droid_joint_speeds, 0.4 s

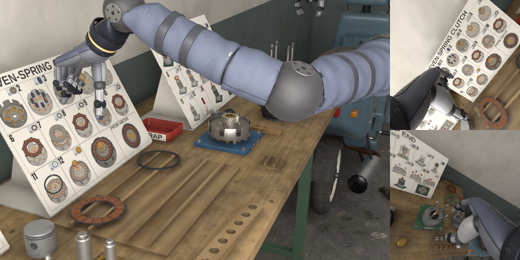R joints 92 50 -56 104 69 -101 47, 552 -247 293, 0 0 -100, 100 -3 0, 54, tips 15 12 125, 24 81 126, 6 82 125, -10 40 66, -22 39 59. L joints 84 88 -61 71 83 -70 -19, 480 694 223, 4 20 -98, -100 -6 -5, 66, tips 15 8 124, 15 -102 125, 6 -43 74, -10 -40 66, -21 -39 60. Torso joints 635. Base. Camera -293 1191 532, 64 -67 -37, -73 -69 0

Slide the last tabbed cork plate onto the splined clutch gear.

[-0.02, 0.01, 0.00, 0.02, -0.01, 0.02, 0.01, 0.44, 0.000, 0.000, 0.000, 0.000, 0.000, 0.000, 0.000, 0.000, 0.000, 0.000, 0.000, 0.000, 0.000, 0.000, 0.000, -0.13, 0.08, -0.12, -0.23, 0.37, 0.14, -0.18, 0.31, 0.000, 0.000, 0.000, 0.000, 0.000, 0.000, 0.000, 0.000, 0.000, 0.000, 0.000, 0.000, 0.000, 0.000, 0.000, 0.009, 0.000, 0.000, 0.000]
